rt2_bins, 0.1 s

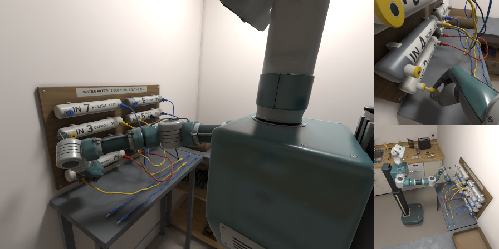R 684 85 95, 51 18 -84, 9 -98 -16, 2, tips 17 35 125, 16 58 126, 7 45 63, -11 43 56, -22 42 51. Base. Camera 7 312 505, 58 -77 -27, -79 -61 5

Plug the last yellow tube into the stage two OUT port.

0 128 128 128 128 128 128 255 128 128 128 128 128 128 128 128 128 128 128 128 128 128 128 128 128 128
